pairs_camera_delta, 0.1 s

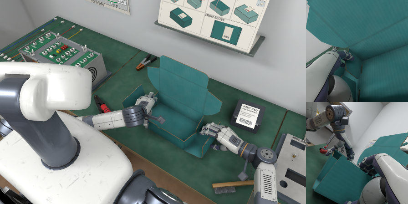R 226 153 964, -55 9 83, -55 -78 -28, 64, tips 15 6 125, 21 84 126, 4 84 125, -13 85 122, -26 83 111. L -9 52 1073, 11 45 89, -26 87 -41, 96, tips 15 22 117, 21 -116 118, 3 -127 113, -12 -115 117, -28 -111 97. Base. Camera 913, -5 -64 -77

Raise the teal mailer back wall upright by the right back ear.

R: position x=-18 y=-21 z=-4 rotation rx=+1.6 ry=-1.6 rz=+1.2 grip=-15 thumb thumb_x=+0 thumb_y=+7 thumb_z=+0 index index_x=+0 index_y=-2 index_z=+0 middle middle_x=+0 middle_y=-2 middle_z=+0 ring ring_x=+0 ring_y=-6 ring_z=+0 little little_x=-1 little_y=+3 little_z=-2 | L: position x=+0 y=+3 z=+4 rotation rx=-1.2 ry=-0.2 rz=+0.4 thumb thumb_x=+0 thumb_y=-2 thumb_z=+1 index index_x=+0 index_y=+1 index_z=+0 middle middle_x=+1 middle_y=+6 middle_z=+3 ring ring_x=+0 ring_y=+0 ring_z=+0 little little_x=+0 little_y=+0 little_z=+0 | base forward=+0 left=+0 turn_left=+0.0
